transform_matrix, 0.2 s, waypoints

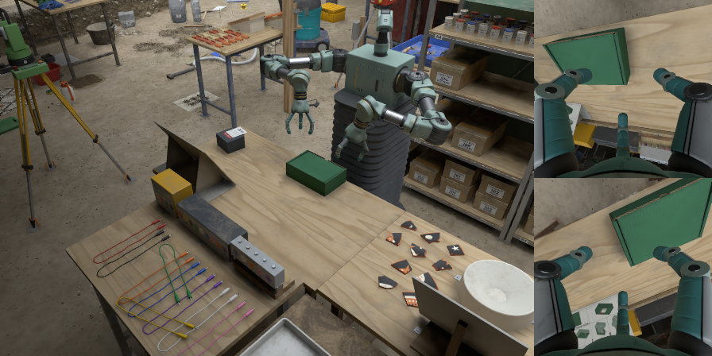R 437 -138 980, 20 17 -97, 75 61 26, 96, tips 0 -56 146, 48 28 147, -49 28 146. L 464 162 997, 10 -25 -96, -34 90 -27, 96, tips 0 56 147, 48 -29 147, -48 -28 147. Base. Camera 1774 1049 2030, -55 -59 -60, -71 70 -4
right matrix: -0.632 0.750 0.197 0.437 0.775 0.608 0.171 -0.138 0.008 0.261 -0.965 0.980; gripper: 0.096; thumb: 0.000 -0.056 0.146; index: 0.048 0.028 0.147; middle: -0.049 0.028 0.146
left matrix: -0.936 -0.336 0.102 0.464 -0.351 0.901 -0.254 0.162 -0.007 -0.274 -0.962 0.997; gripper: 0.096; thumb: 0.000 0.056 0.147; index: 0.048 -0.029 0.147; middle: -0.048 -0.028 0.147
base: 0.000 0.000 0.000

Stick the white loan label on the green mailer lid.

right matrix: -0.665 0.718 0.205 0.438 0.747 0.640 0.181 -0.145 -0.001 0.273 -0.962 0.982; gripper: 0.095; middle: -0.048 0.028 0.147
left matrix: -0.941 -0.325 0.091 0.458 -0.337 0.908 -0.249 0.157 -0.002 -0.265 -0.964 0.998
